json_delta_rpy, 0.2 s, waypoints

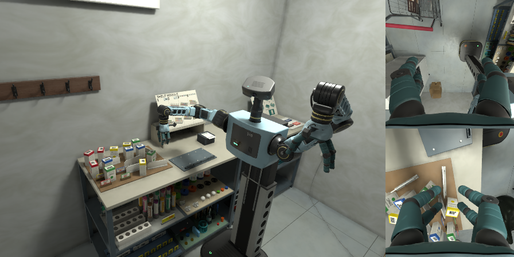R 322 -507 224, 0 1 -100, 19 98 1, 30, tips 19 -23 131, 19 23 131, -19 23 131, -19 -23 131. L 342 437 582, 0 0 -100, 0 -100 0, 112, tips 19 66 131, 19 -66 131, -19 -66 131, -19 66 131. Base. Camera 1095 717 969, -59 -70 -40, -78 62 6

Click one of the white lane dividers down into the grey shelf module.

{"right": {"position": {"x": -1.0, "y": -8.5, "z": -4.6}, "rotation": {"roll": -0.7, "pitch": -0.1, "yaw": -0.2}, "thumb": {"thumb_x": 0.0, "thumb_y": 0.3, "thumb_z": 0.0}, "index": {"index_x": 0.0, "index_y": -0.3, "index_z": 0.1}, "middle": {"middle_x": 0.0, "middle_y": -0.2, "middle_z": 0.1}, "ring": {"ring_x": 0.0, "ring_y": 0.3, "ring_z": 0.1}}, "left": {"position": {"x": -0.1, "y": 0.3, "z": 0.0}, "rotation": {"roll": 0.0, "pitch": -0.1, "yaw": 0.0}}}
